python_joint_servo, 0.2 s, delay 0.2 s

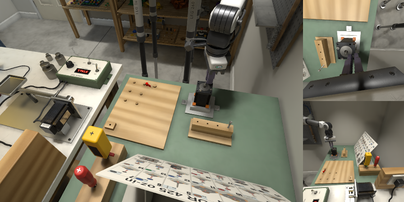R joints -95 103 93 112 79 83 59, 597 290 135, -1 1 -100, -96 -26 0, 7. Torso joints 638. Base. Camera 1103 255 612, -58 -23 -78, -29 96 -7
arm.servo_j([-1.658, 1.798, 1.622, 1.952, 1.381, 1.448, 1.028])
arm.gripper.move(0.007)
torso.move(0.638)
base.move(0.000, 0.000, 0.000)

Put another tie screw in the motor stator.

arm.servo_j([-1.655, 1.792, 1.633, 1.955, 1.394, 1.439, 1.023])
arm.gripper.move(0.017)
